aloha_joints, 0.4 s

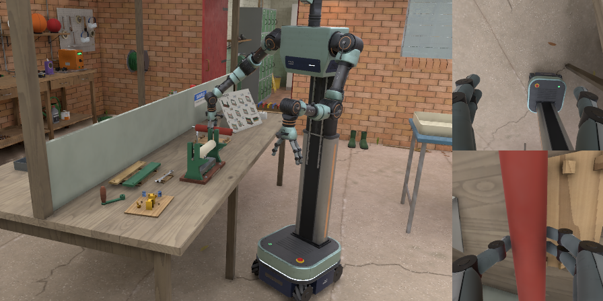R joints -26 54 60 55 -59 -50, 150 -677 80, -26 -15 -95, 84 45 -30, 40, tips 0 -28 144, 12 30 146, -12 30 146. L joints 15 -1 90 -1 -105 90, 507 241 204, 0 0 -100, 0 -100 0, 126, tips 0 75 145, 12 -74 147, -12 -74 147. Torso joints 942. Base. Camera 1920 1356 800, -65 -70 -31, -74 67 3
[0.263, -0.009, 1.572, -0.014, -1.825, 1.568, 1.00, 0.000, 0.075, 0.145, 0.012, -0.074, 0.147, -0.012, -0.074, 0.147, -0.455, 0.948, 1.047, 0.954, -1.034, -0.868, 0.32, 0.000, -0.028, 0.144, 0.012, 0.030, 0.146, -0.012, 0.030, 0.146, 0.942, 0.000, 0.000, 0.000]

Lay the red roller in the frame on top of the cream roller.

[0.262, -0.007, 1.572, -0.011, -1.823, 1.568, 1.00, 0.000, 0.075, 0.145, 0.012, -0.074, 0.147, -0.012, -0.074, 0.147, -0.522, 1.103, 1.320, 1.059, -1.128, -0.476, 0.20, 0.000, 0.014, 0.122, 0.012, -0.007, 0.132, -0.012, -0.007, 0.131, 0.943, 0.000, 0.000, 0.000]
